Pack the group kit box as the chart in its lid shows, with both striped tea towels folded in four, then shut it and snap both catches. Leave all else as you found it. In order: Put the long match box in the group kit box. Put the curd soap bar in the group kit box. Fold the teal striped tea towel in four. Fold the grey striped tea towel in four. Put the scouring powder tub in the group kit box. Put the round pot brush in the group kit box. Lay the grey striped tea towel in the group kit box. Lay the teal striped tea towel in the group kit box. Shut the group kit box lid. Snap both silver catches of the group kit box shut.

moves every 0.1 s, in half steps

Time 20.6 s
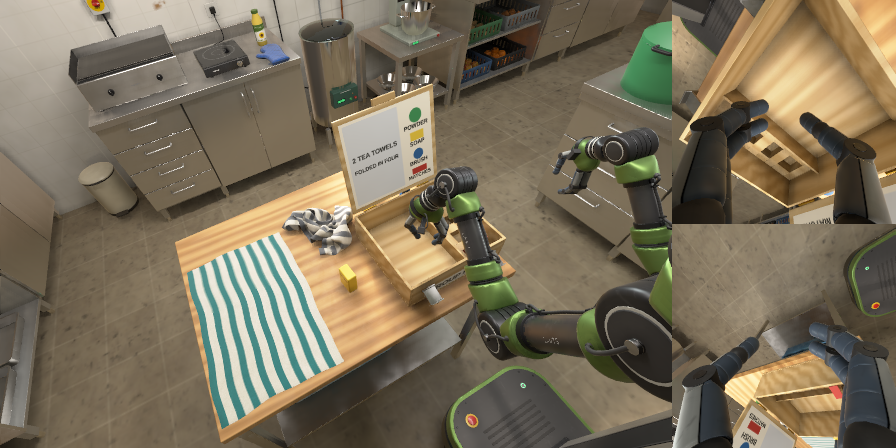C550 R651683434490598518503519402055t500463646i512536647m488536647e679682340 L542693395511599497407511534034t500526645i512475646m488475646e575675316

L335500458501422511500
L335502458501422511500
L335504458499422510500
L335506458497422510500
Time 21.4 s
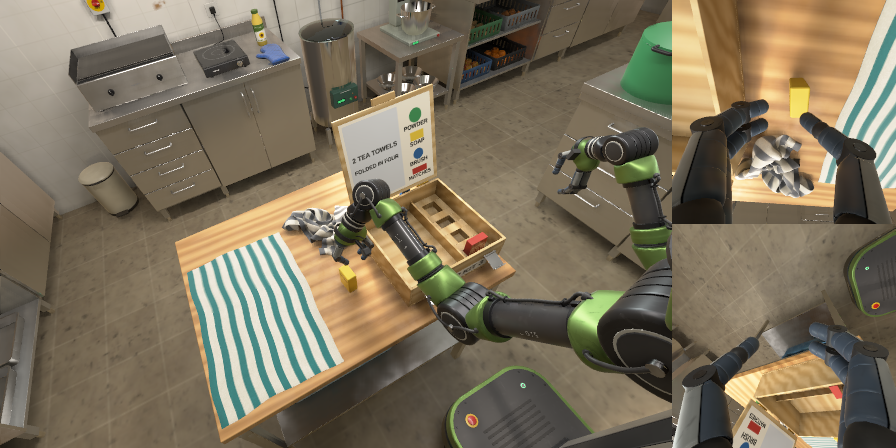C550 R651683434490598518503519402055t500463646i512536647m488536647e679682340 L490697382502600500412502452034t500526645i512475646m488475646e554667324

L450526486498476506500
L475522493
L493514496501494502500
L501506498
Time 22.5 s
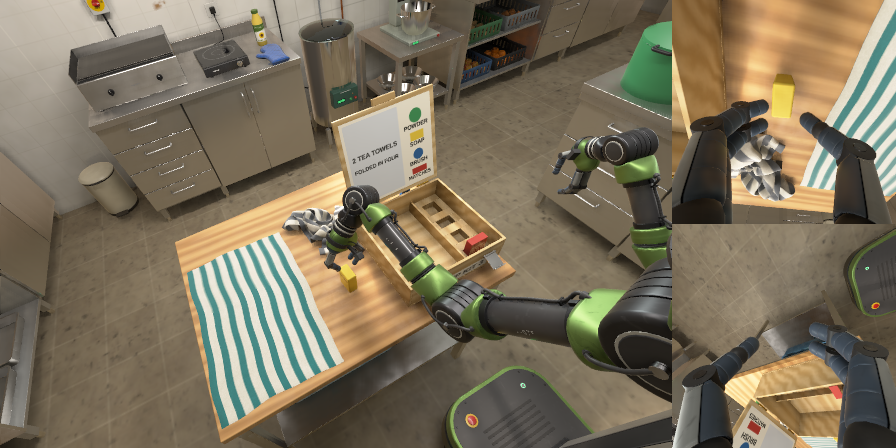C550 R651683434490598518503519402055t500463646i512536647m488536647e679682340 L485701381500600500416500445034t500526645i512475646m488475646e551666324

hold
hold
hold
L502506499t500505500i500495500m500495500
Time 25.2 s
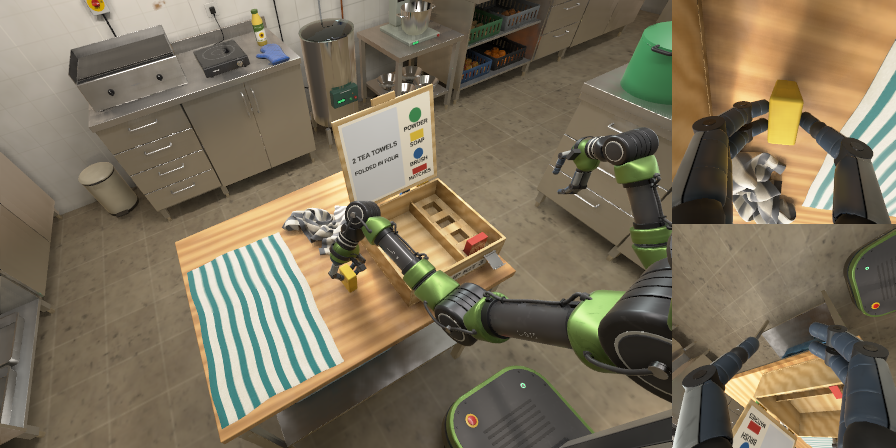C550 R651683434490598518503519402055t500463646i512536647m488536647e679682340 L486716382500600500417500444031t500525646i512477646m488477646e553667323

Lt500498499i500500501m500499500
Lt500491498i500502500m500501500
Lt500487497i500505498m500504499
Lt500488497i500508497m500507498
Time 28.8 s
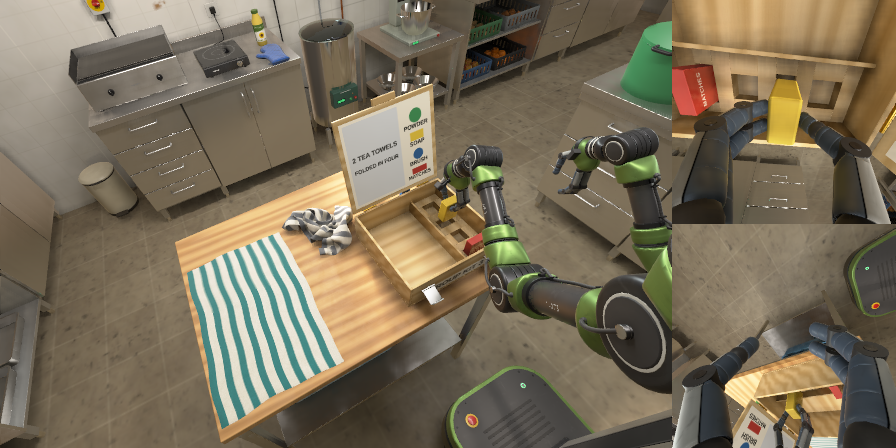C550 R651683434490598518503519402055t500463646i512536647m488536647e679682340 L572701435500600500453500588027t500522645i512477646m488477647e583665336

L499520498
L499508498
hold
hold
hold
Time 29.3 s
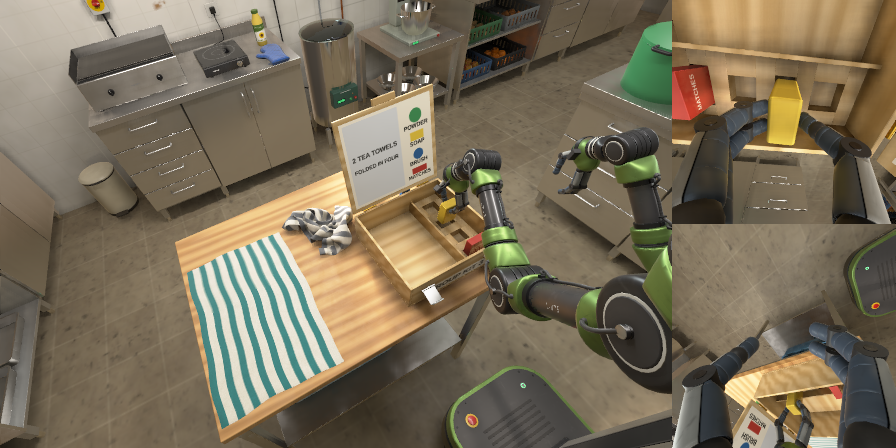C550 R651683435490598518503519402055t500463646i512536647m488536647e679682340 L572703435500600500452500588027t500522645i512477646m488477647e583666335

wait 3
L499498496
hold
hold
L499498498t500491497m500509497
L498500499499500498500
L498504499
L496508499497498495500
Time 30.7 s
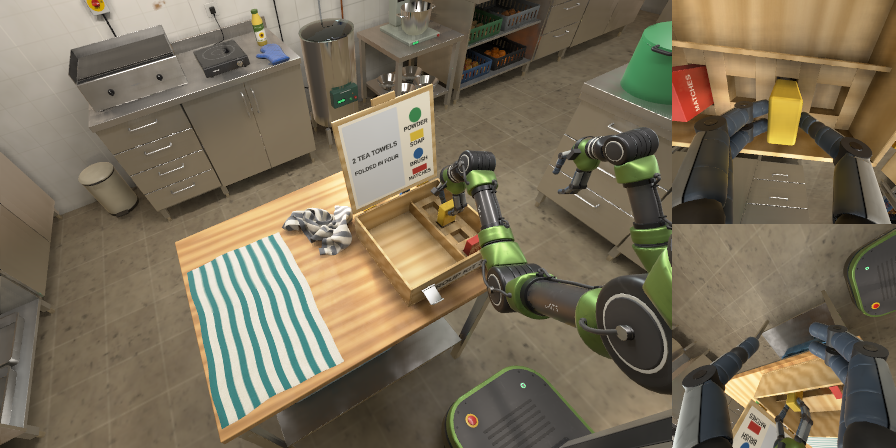C550 R651683435490598518503519402055t500463646i512536647m488536647e679682340 L571706435504600498452504588027t500522645i512478646m488477646e582665336

L501512498500500500500
L501512498
L499512498
L499512498
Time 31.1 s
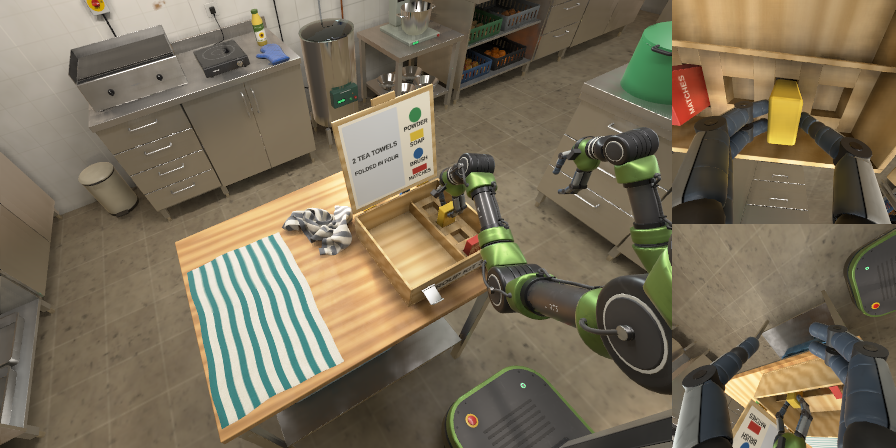C550 R651683434490598518503519402055t500463646i512536647m488536647e679682340 L571708436504600498452504588027t500522645i512478646m488478646e582665336

L499512496
L501510496
L501510496
L501512498
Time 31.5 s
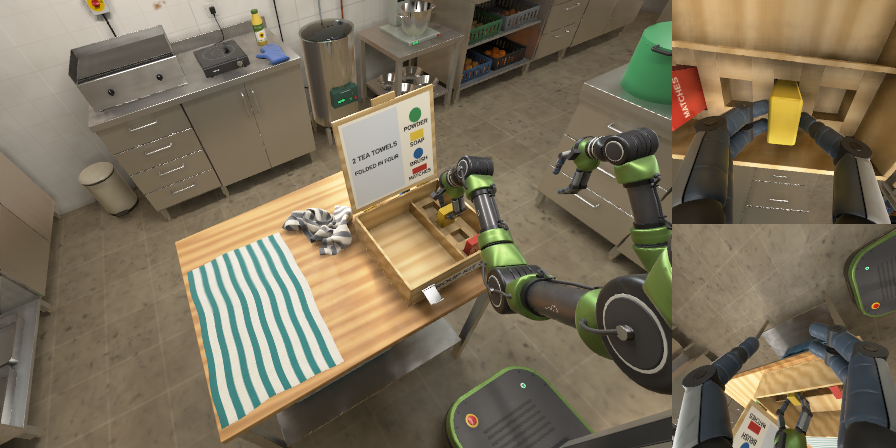C550 R651683434490598518503519402055t500463646i512536647m488536647e679682340 L571711435504600498452504588027t500522645i512478646m488478646e582666335

L499512498
L499512498
L499510498
L501508498
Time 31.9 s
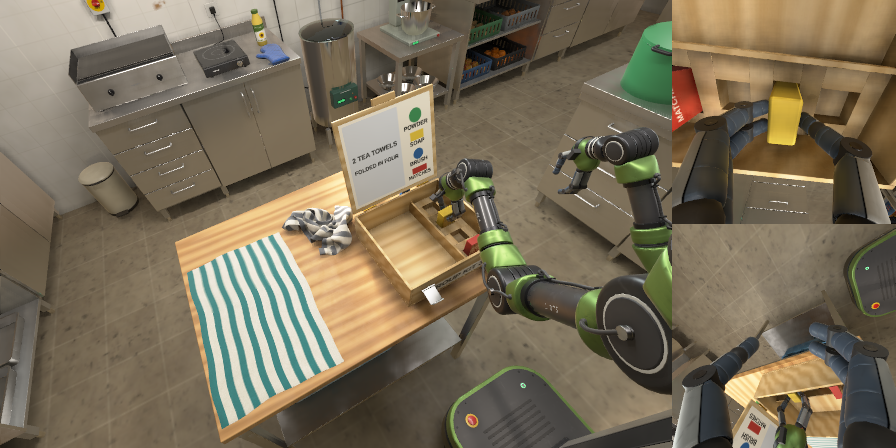C550 R651683435490598518503519402055t500463646i512536647m488536647e679682340 L571713435504600498452504588027t500522645i512478646m488478646e582666335

L501504498
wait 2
L499500496t500493498i500507498m500507498
Lt500498499i500502499m500502499
Lt500501500i500499500m500499500
L499500498t500502500i500498500m500498500
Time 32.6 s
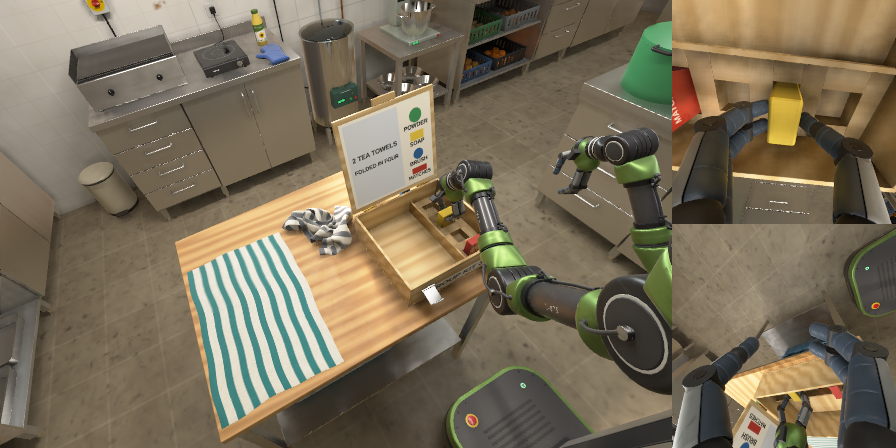C550 R651683434490598518503519402055t500463646i512536647m488536647e679682340 L571714435504600498452504588030t500523645i512477646m488477646e582666335

Lt500503500i500497500m500497500
Lt500504500i500496500m500496500
Lt500506500i500495500m500495500
Lm500497500
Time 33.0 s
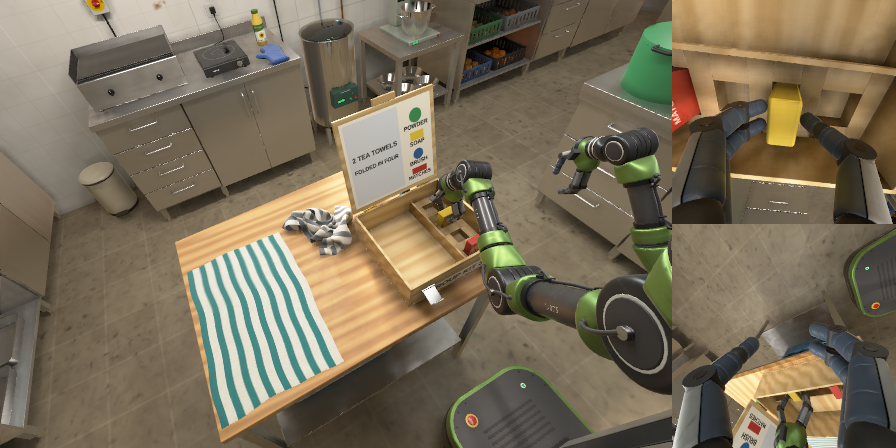C550 R651683435490598518503519402055t500463646i512536647m488536647e679682340 L571714435504600498452504588038t500528645i512473647m488472646e582666335

Lm500498500
hold
hold
L501492498
L501482498
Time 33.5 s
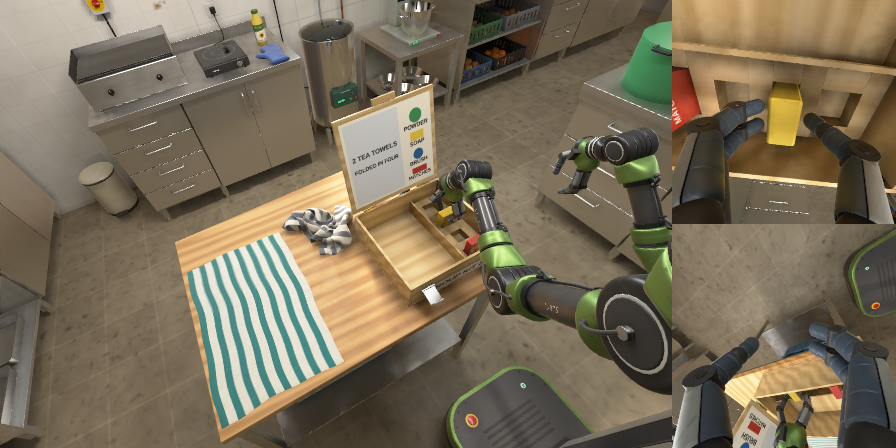C550 R651683434490598518503519402055t500463646i512536647m488536647e679682340 L571714435504600498452504588043t500530645i512471647m488471646e582666335

L501464498
L499448496
L494432490
L488424482500498500500
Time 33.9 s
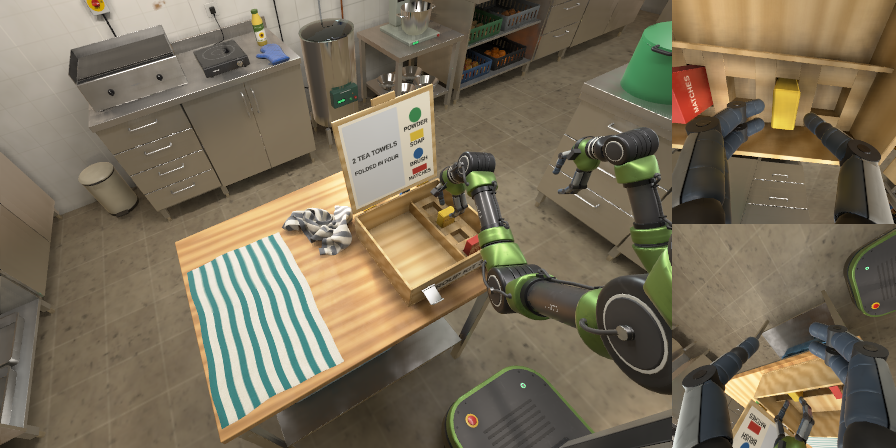C550 R651683435490598518503519402055t500463646i512536647m488536647e679682340 L571705435504600498452503588043t500531645i512471647m488471646e582665336

L478424469502496501500
L465430453503494503500
R495498496500498500500 L448442432505494504500
R488498497 L436452416507492504500
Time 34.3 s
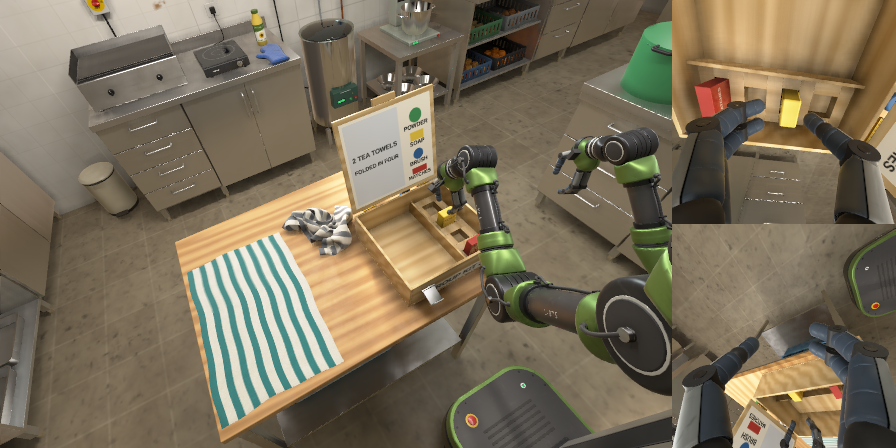C550 R651683434490598518503518402055t500463646i512536647m488536647e679682340 L565693427502600501449500586043t500531645i512471647m488471646e580668332

R472500496499492498500 L427462403507490504500
R455500498499488496500 L423468397507488504500
R432502498498482493500 L421474395507488506500
R416502497496478493500 L419478394507488506500
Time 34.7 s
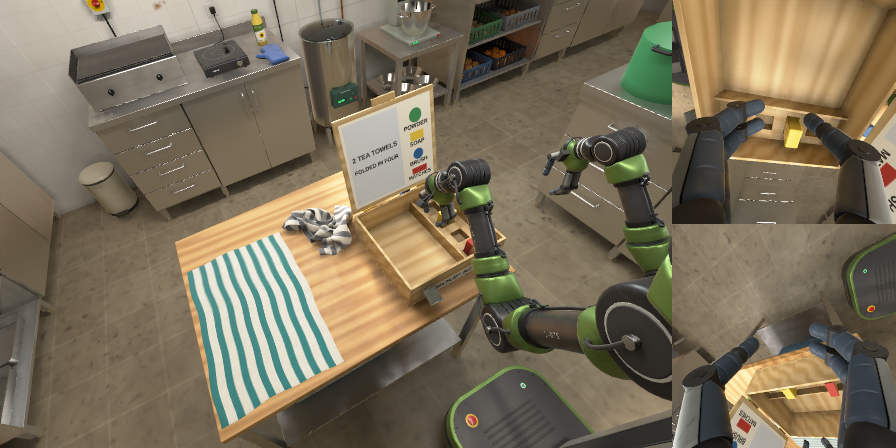C550 R642683434491598516511517402055t500463646i512536647m488536647e678682343 L551688410499600506443495582043t500531645i512471647m488471646e577674319

R407502497496476493500 L419480394507490506500
R411502498495476495500 L421482395509490507500
R428502497497480495500 L428484401507490506500
R449500496499486498500 L437486414507490506500
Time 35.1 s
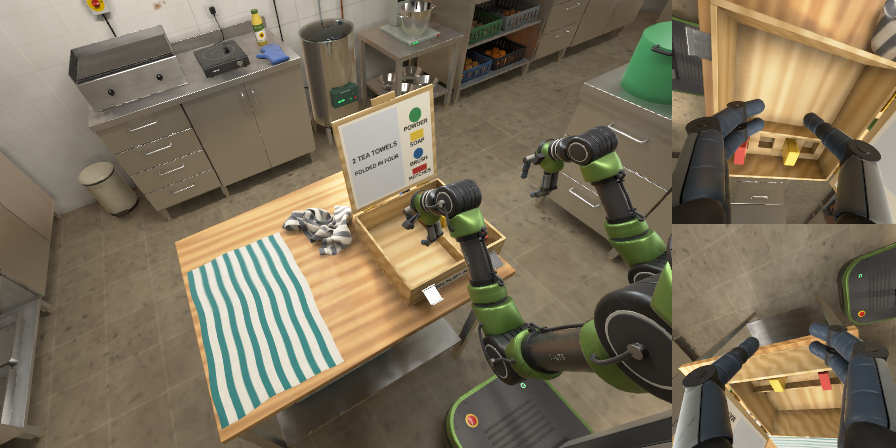C550 R628684434494599513525514404055t500463646i512536647m488536647e673681349 L538685392496599511439489578043t500531645i512471647m488471646e576679306

R472500496 L454490435
L469494454503496503500
L484496475
L493498488499498502500
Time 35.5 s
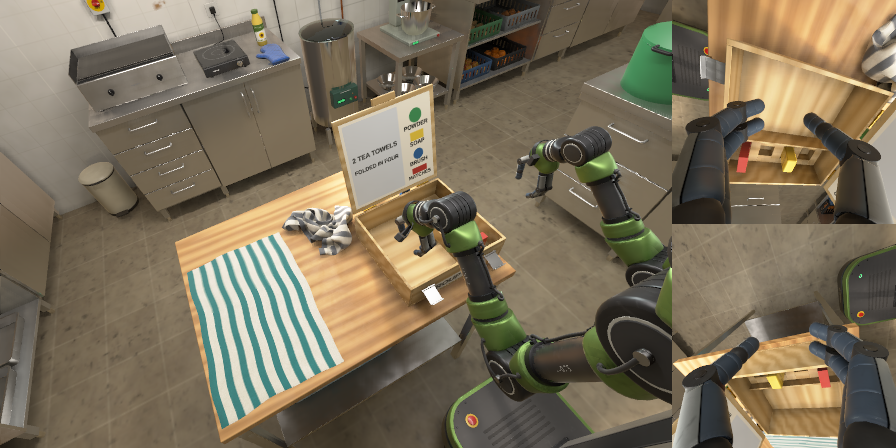C550 R626684434493599513527514405055t500463646i512536647m488536647e672681350 L533684385494599513437486576043t500531645i512471647m488471646e576680300

hold
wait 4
L502498499
hold
L502498501
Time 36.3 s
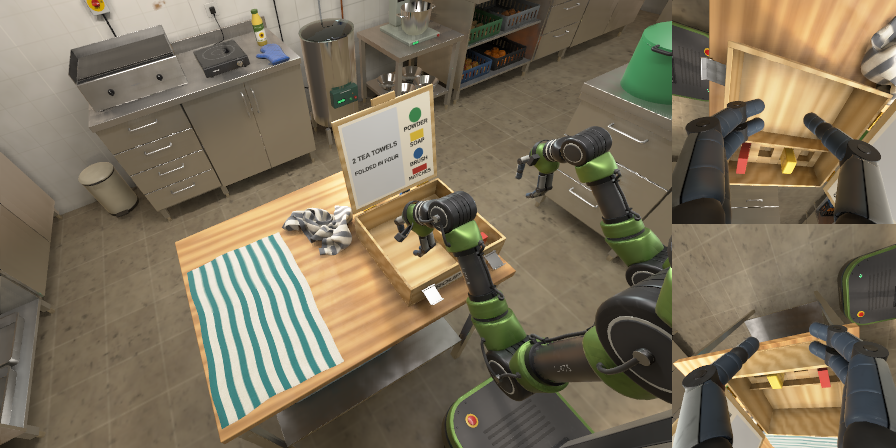C550 R626684434493599513527514405055t500463646i512536647m488536647e672681350 L533684385493599512436487576043t500531645i512471647m488471646e576680300

hold
hold
hold
hold
B500503500
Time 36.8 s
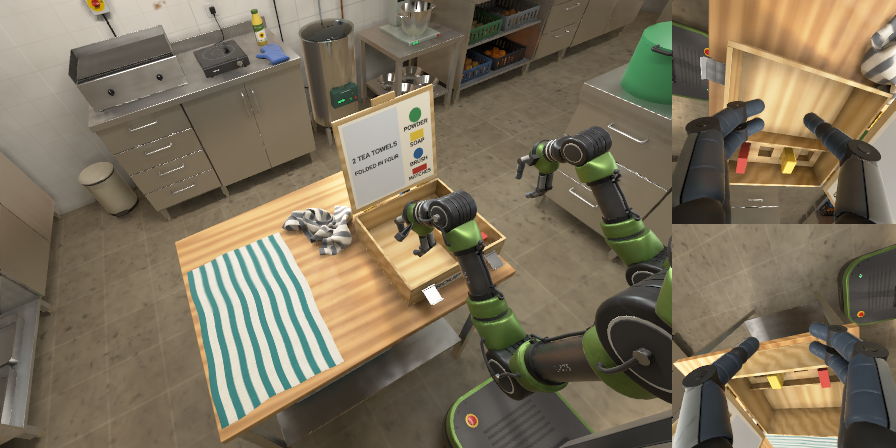C550 R626684434493599513527514405055t500463646i512536647m488536647e672681350 L533684385493599512437487576043t500531645i512471647m488471646e576680300

B500507500
B499513500
L497500495 B498519500
B498525500
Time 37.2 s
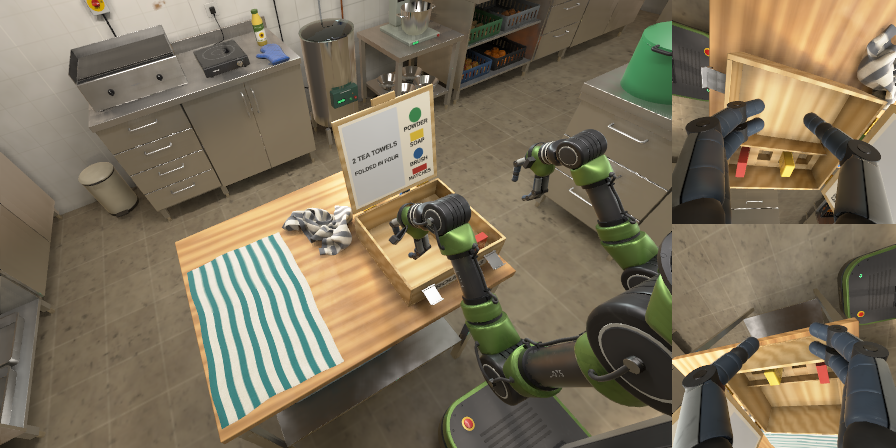C550 R621684431493599513527514405055t500463646i512536647m488536647e667681347 L528684382493599512437486576043t500531645i512471647m488471646e572680297

B498530500
B498534501
B498539501
B497544500
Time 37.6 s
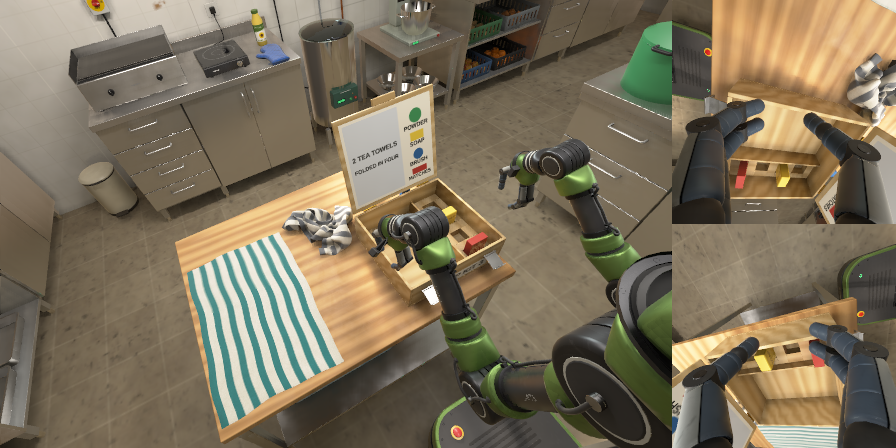C550 R607684423493599513527514405055t500463646i512536647m488536647e655681340 L515684374493599512436486576043t500531645i512471647m488471646e560680290

B497548500
B496552500
B496556501
B496560501
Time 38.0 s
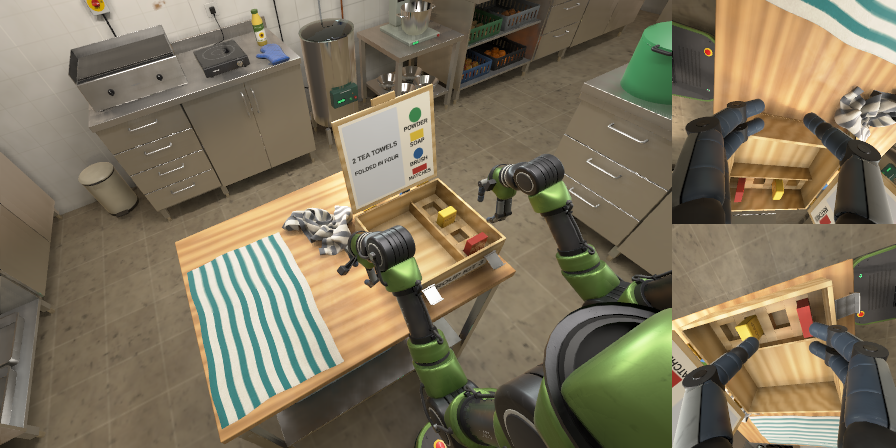C550 R588684411493599513527514405055t500463646i512536647m488536647e637681328 L495684362493599512436486576043t500531645i512471647m488471646e541680278

B496563501
B496566500
B495568500
B495570500
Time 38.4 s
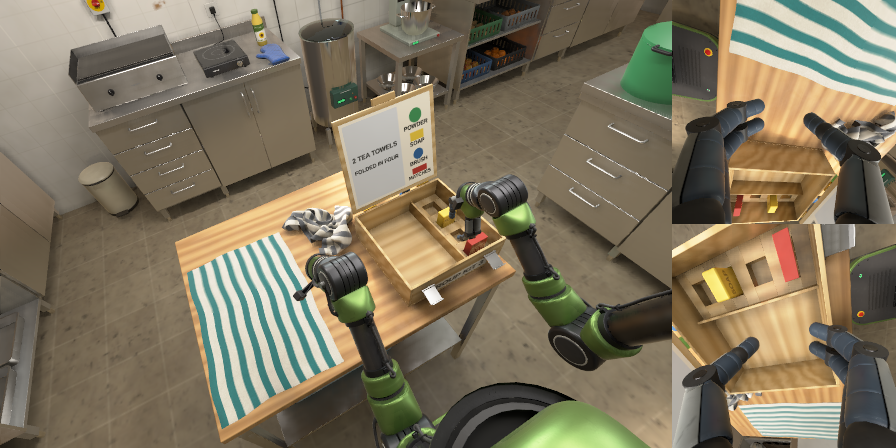C550 R564684396493599513527514405055t500463646i512536647m488536647e613681313 L471684347493599512436487576043t500531645i512471647m488471646e518680263

B495572501
B495573501
B495574501
B495574500
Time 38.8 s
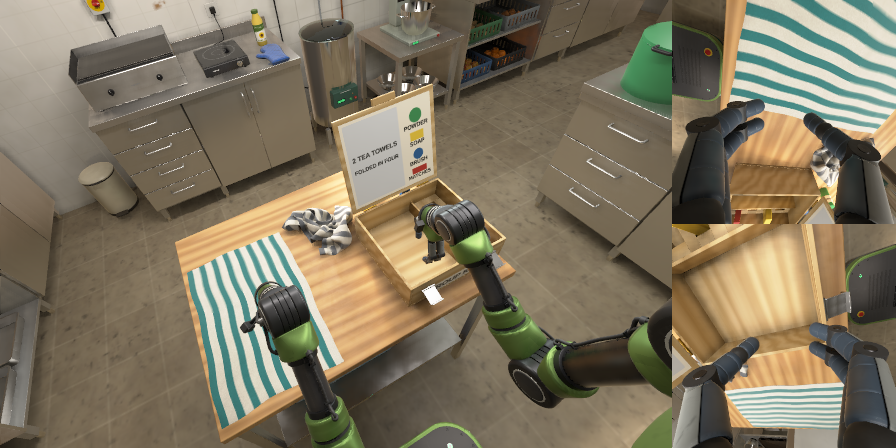C550 R537684379493599513527514405055t500463646i512536647m488536647e587681297 L444684330493599512436486576043t500531645i512471647m488471646e492680247

B495574500
B495574500
R502498499 B495573501
B495571501
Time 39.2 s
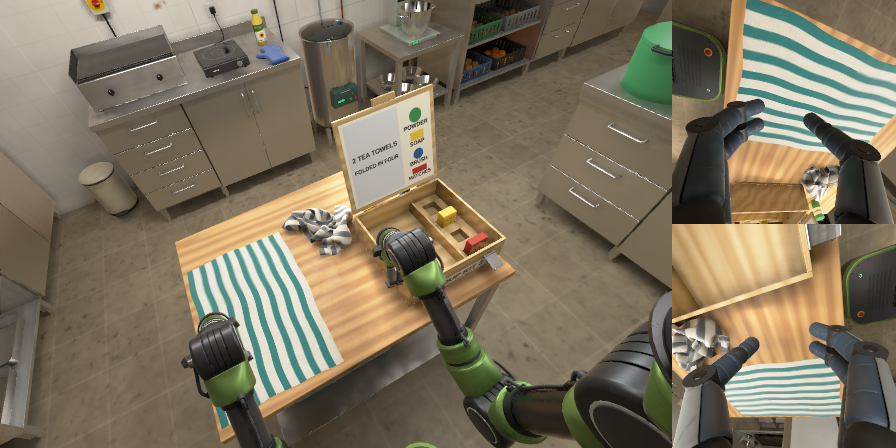C550 R511684362493599513527514405055t500463646i512536647m488536647e561681280 L418684313493599512436487576043t500531645i512471647m488471646e465680230

B496570501
B496568500
B496565500
B495562501
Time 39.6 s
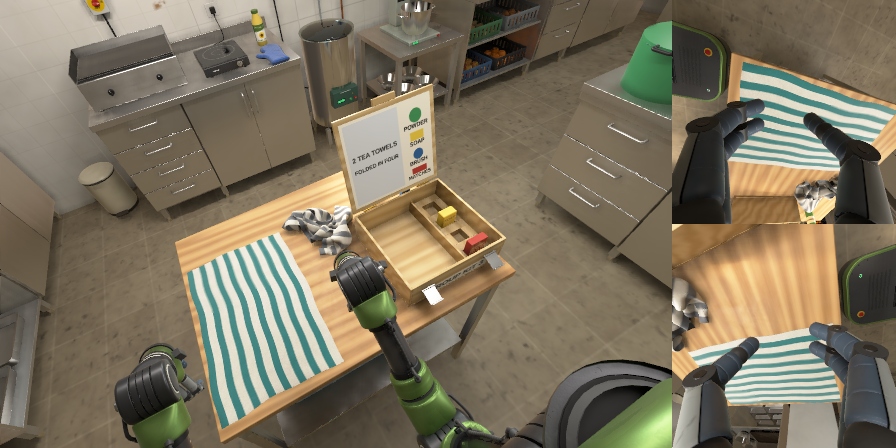C550 R486684347493599513528514405055t500463646i512536647m488536647e536681265 L394684298493599512436487576043t500531645i512471647m488471646e441680215

B496559501
B496555500
B497551500
B497548500
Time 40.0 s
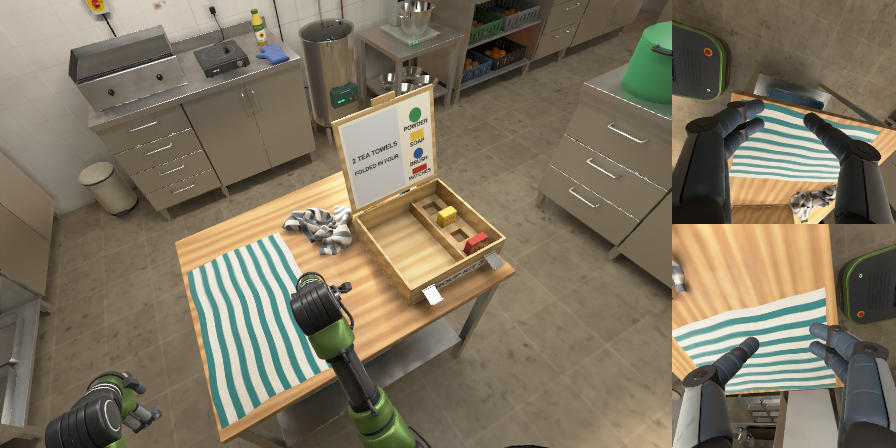C550 R467684335493599513528514405055t500463646i512536647m488536647e516681253 L374684285493599512436487575043t500531645i512471647m488471646e421680202

B497543500
B497538500
B498533501
B498528501
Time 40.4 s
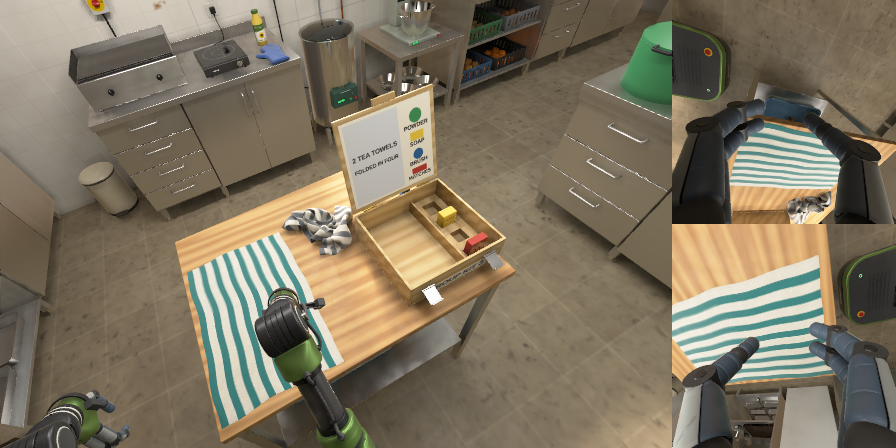C550 R453684326493599513528514405055t500463646i512536647m488536647e502681244 L361684277493599512436486575043t500531645i512471647m488471646e407680193

B498523500
B499518500
B500512500
B500506500
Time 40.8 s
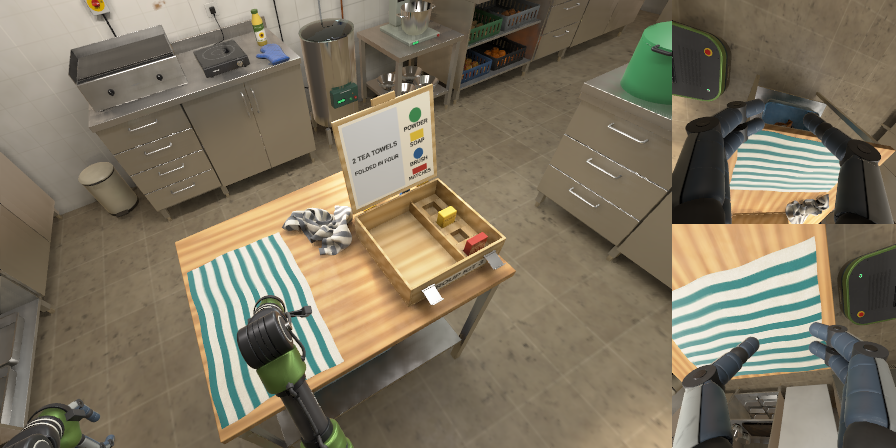C550 R447684323493599513528514405055t500463646i512536647m488536647e495681240 L355684273493599512436487575043t500531645i512471647m488471646e400680189

B500503498
B500505494
B500511487
B500517480
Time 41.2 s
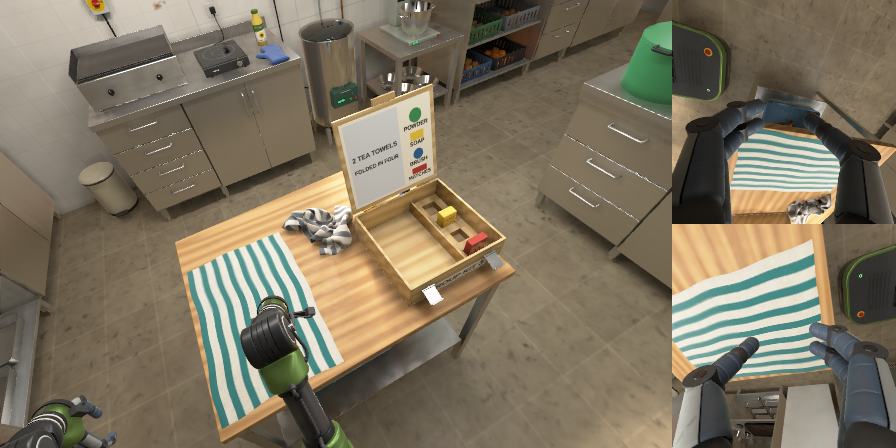C550 R450684323493599513525514404055t500463646i512536647m488536647e494681238 L356684275493599512438486577043t500531645i512471647m488471646e398680189

B500523473
B501529466
B501535459
B502540453
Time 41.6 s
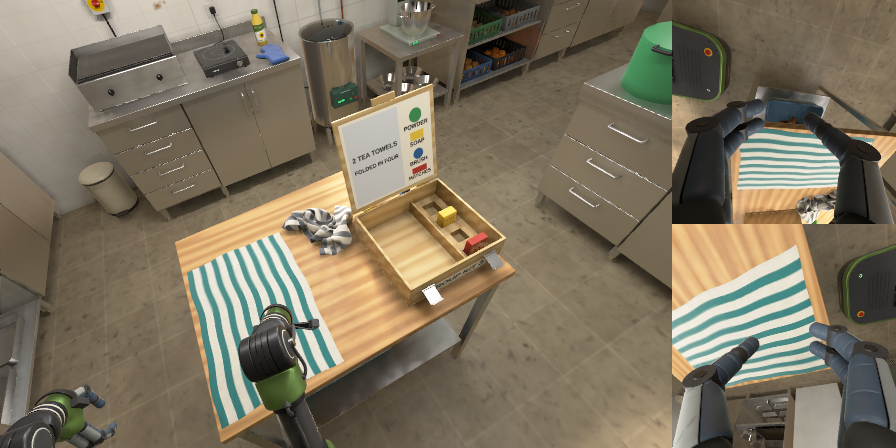C550 R453684317495599513515514402055t500463646i512536647m488536647e489681230 L354684280495599513446486583043t500531645i512471647m488471646e389680190

B502544448
B503549442
B503553437
B503557432
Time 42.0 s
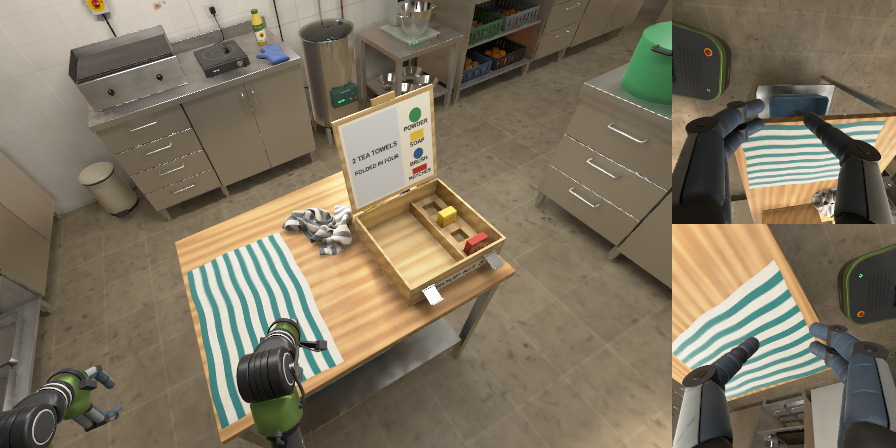C550 R458684309497599514498514401055t500463646i512536647m488536647e478681217 L354684290497599513461486591043t500531645i512471647m488471646e373680195

B504561428
B505565424
B505567420
B505569418
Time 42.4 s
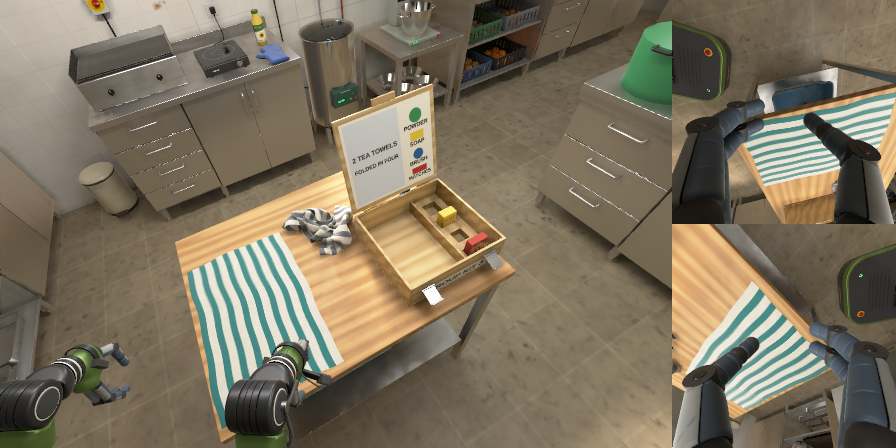C550 R461684297501599514475514404055t500463646i512536647m488536647e461680203 L356684302500599514483486598043t500531645i512471647m488471646e354680205

B505570416
B506572415
B506573413
B506573413
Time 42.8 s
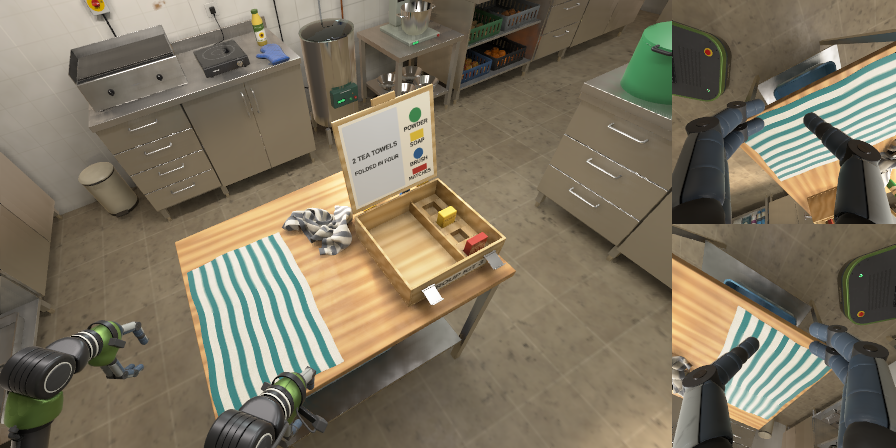C550 R463684283504599514452514413055t500463646i512536647m488536647e439680193 L362684314504599513508486599043t500531645i512471647m488471646e335680221

B506572413
B506572415
B505571416
B505569418
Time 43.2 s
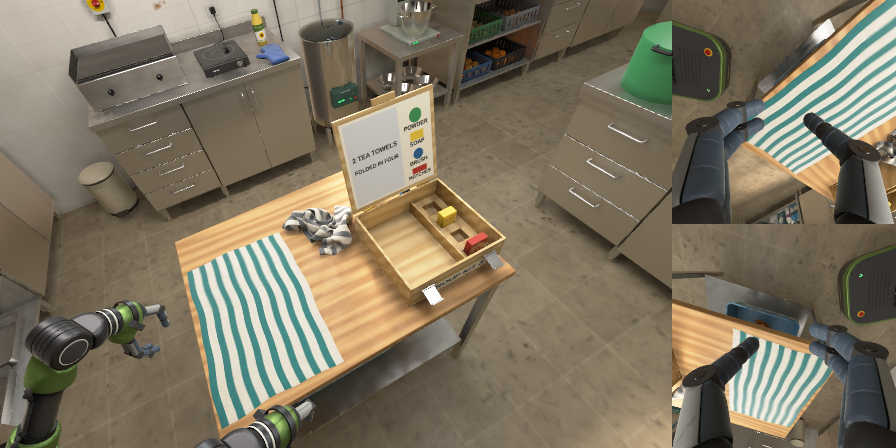C550 R460684270507599512432514428055t500463646i512536647m488536647e415680188 L370684325507599512532487594043t500531645i512471647m488471646e322680241

B505567420
B505565423
B504562427
B503558431
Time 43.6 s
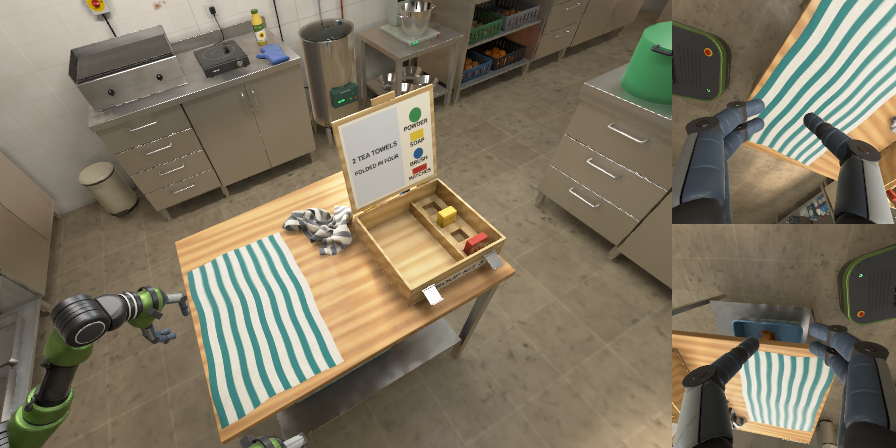C550 R456684259510599510418514445055t500463646i512536647m488536647e393680189 L380684332509599510552487584043t500531645i512471647m488471646e314680262

B503554436
B503550441
B502545446
B502540452
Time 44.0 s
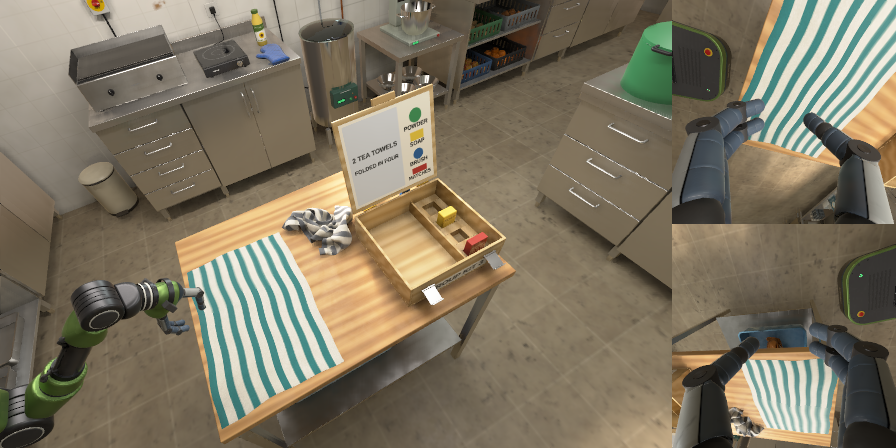C550 R450684251512599508410514459055t500463646i512536647m488536647e376681193 L388684336511599508566487574043t500531645i512471647m488471646e311680279

B502535458
B501530465
B500524471
B500518478
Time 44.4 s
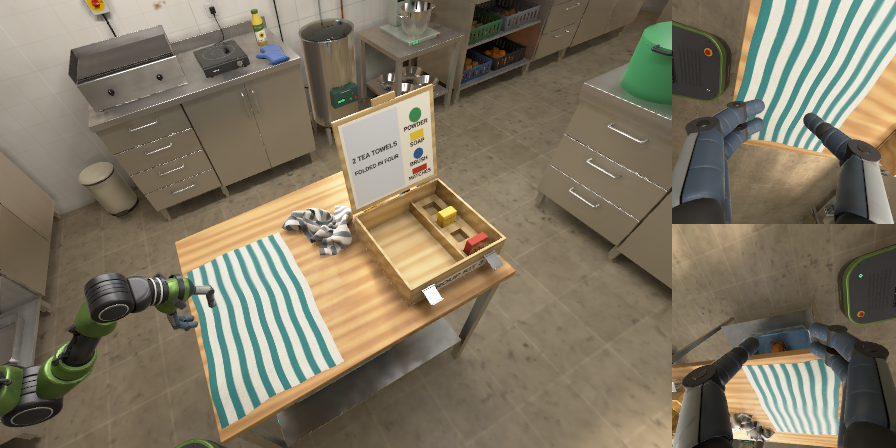C550 R447684248513599507406514469055t500463646i512536647m488536647e366681197 L393684338512599507573487567043t500531645i512471647m488471646e311680289

B500512485
B500506493
B501505498
B503512501
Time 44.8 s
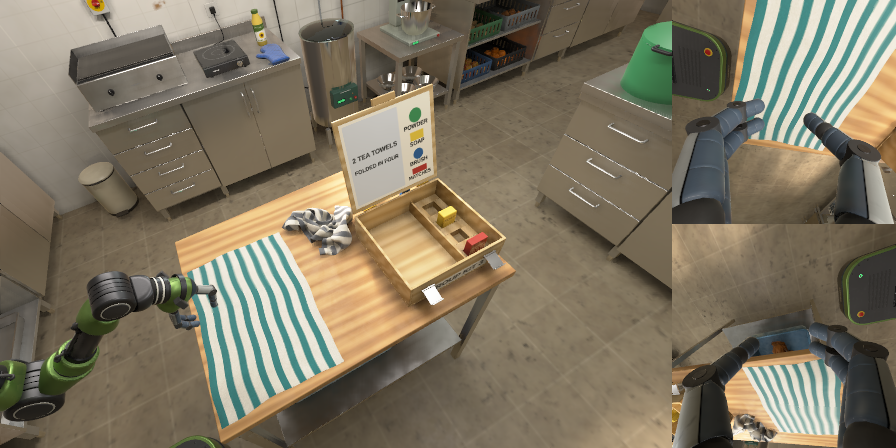C550 R446684247513599507406514470055t500463646i512536647m488536647e363681198 L394684338512599507574486566043t500531645i512471647m488471646e311680292

B505524502
B507536503
B509546504
B510555504
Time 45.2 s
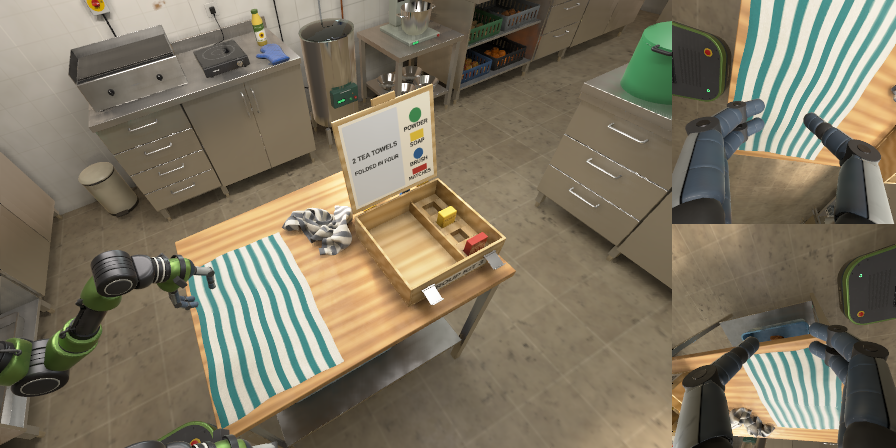C550 R441684264512599507406514469055t500463646i512536647m488536647e359680212 L388684355512599507573486567043t500531645i512471647m488471646e306680305

B511561504
B512564504
B513564504
B513562504
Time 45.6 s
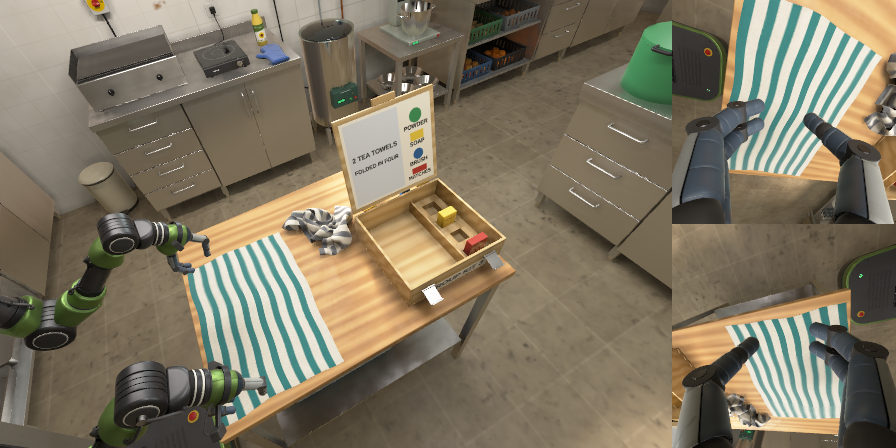C550 R431684292512599507406514468055t500463646i512536647m488536647e350681238 L377684382512599507573486567043t500531645i512471647m488471646e296680331

B512558504
B510552504
B508544504
B506534503
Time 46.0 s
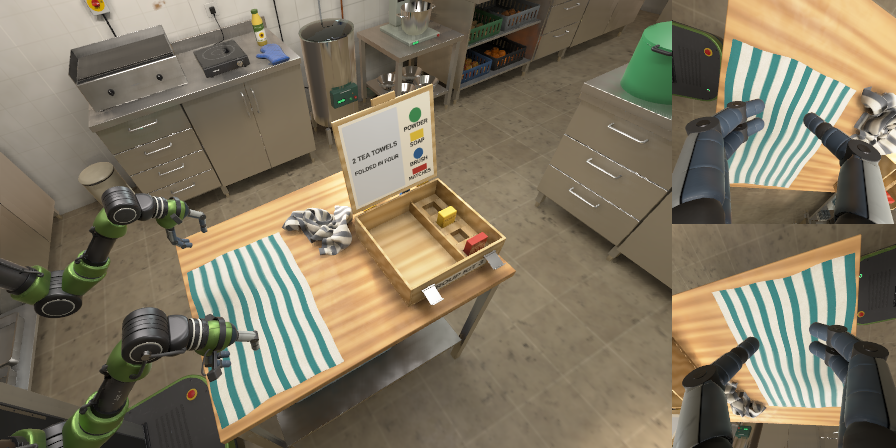C550 R423684314512599507407514467055t500463646i512536647m488536647e343681260 L369684404512599507572487568043t500531645i512471647m488471646e287680352

B504522501
B502509500
hold
hold
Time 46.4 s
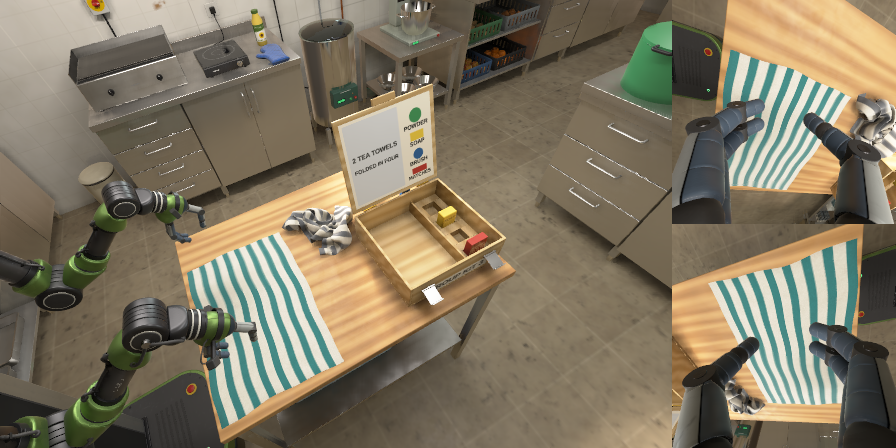C550 R422684317512599507407514467055t500463646i512536647m488536647e341681266 L368684407512599507572487568043t500531645i512471647m488471646e285680358

hold
hold
hold
hold
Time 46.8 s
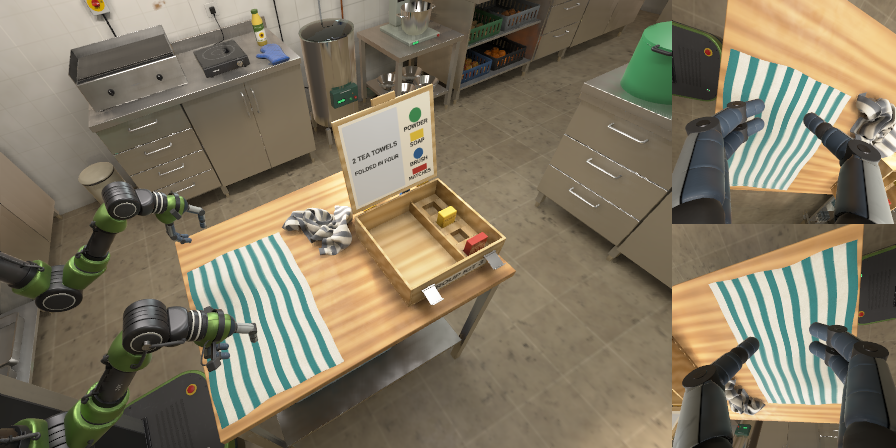C550 R422684317512599507407514467055t500463646i512536647m488536647e341681265 L368684407512599507572487568043t500531645i512471647m488471646e285680358

hold
hold
hold
hold
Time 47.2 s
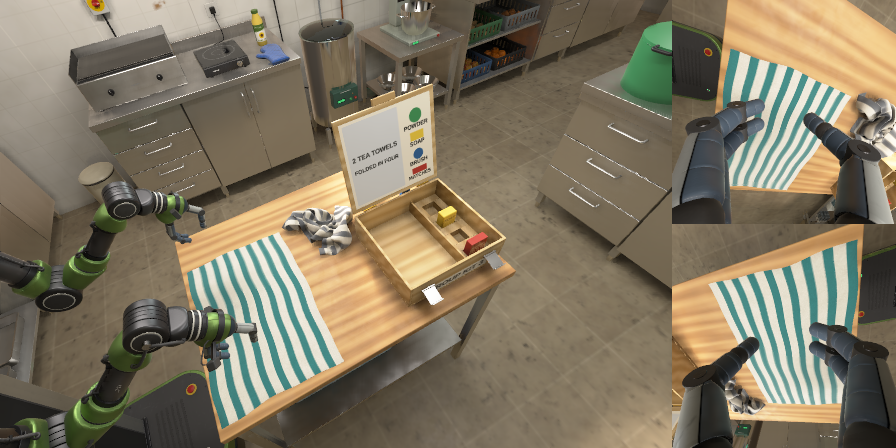C550 R422684317512599508407514467055t500463646i512536647m488536647e341681266 L368684406512599507572486568043t500531645i512471647m488471646e285680358

hold
hold
R503508497t500502500i500498500m500498500 L504510501t500504500i500496500m500496500
R510522493499502504500t500507499i500495499m500495499 L511522505499500502500
